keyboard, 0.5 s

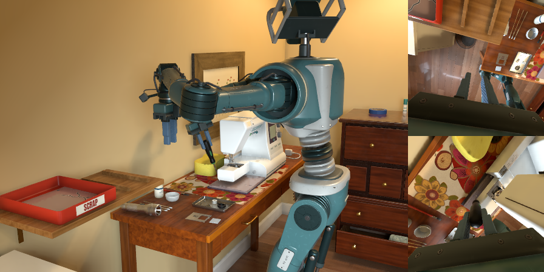R 5 432 1815, 33 95 2, 85 -30 42, 25. L -112 287 1286, 0 100 1, 48 -1 88, 24. Base. Camera 1382, 0 21 98, 100 2 0

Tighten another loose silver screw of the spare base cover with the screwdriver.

R> d1 r1 i17 e50 j1 x25
